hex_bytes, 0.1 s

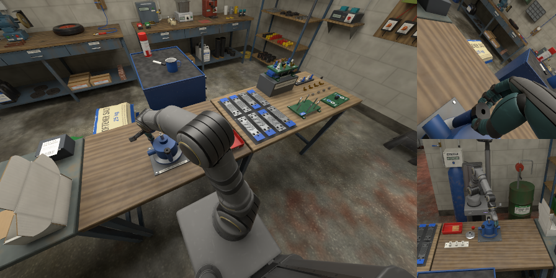R -284 528 437, 0 100 -2, -57 2 82, 22, tips 12 21 104, 21 55 105, 6 56 105. Base. Camera 660, 0 78 63, 100 0 0

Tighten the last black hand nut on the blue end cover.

7FF8078007FC80EA8AE7E800800800800800800800800800800800800
